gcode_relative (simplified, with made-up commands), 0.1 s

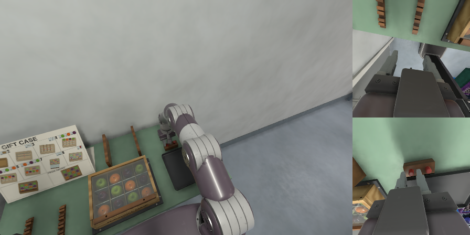R 565 -209 62, 0 0 -100, 0 -100 0, 28. L 244 407 169, -1 0 -100, 0 -100 0, 70. Base. Camera 17 -31 888, 63 -28 -72, -40 -92 0

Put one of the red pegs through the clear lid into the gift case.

T1 G91 G1 X-0.6 Y-0.2 Z-4.5
